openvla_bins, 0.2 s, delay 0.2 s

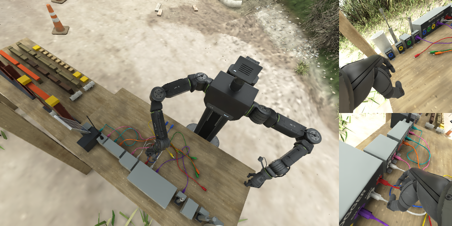R -123 309 1089, 0 87 49, -79 -30 53, 15, tips 14 20 91, 14 59 92, 5 37 62, -9 34 55, -18 32 49. L 468 407 989, -29 35 89, 63 -63 45, 15, tips 14 -20 90, 14 -59 91, 5 -36 62, -8 -34 55, -18 -33 50. Base. Camera 1182, 9 -52 -85

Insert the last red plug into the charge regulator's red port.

152 140 126 132 108 108 48 128 128 128 128 128 128 128 128 128 128 128 128 128 128 128 128 129 128 128 128 128 49 128 128 128 128 128 128 128 128 128 128 128 128 128 128 128 128 128 128
